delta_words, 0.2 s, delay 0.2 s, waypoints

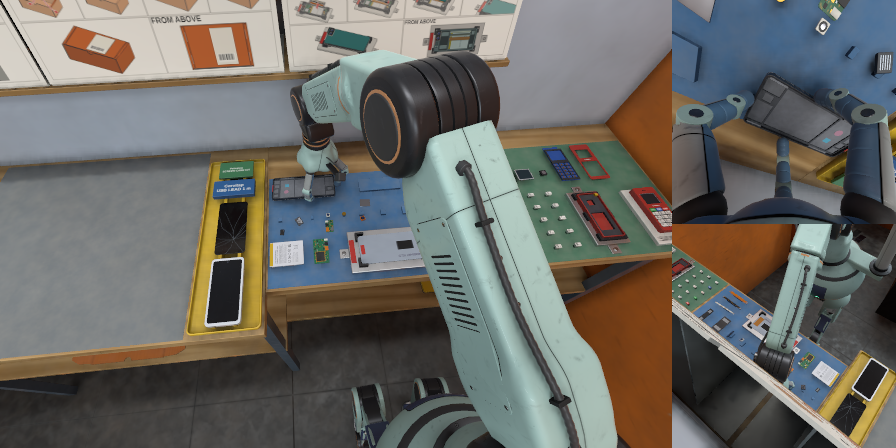R -43 639 524, -1 100 3, -99 0 -10, 77, tips 0 -46 146, 41 22 147, -41 22 146. Base. Camera 1488, 0 85 53, 100 0 0

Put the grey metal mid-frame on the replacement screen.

R right 18 up 16 near 20 tipaway 0 close 15t500506499i488495498m515495498 B500500500
